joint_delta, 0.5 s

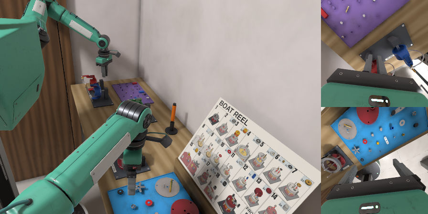R joints 69 54 -69 115 -100 98 -121, 517 -256 999, 0 0 -100, 0 -100 0, 110. L joints 45 111 -75 112 94 -59 -23, 306 638 934, 0 0 -100, -42 -91 0, 15. Torso joints 681. Base. Camera 530 -764 1536, 9 86 -50, 100 -6 8

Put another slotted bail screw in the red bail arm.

R500501500501500500500500 L479298548326437462915500 B500500500
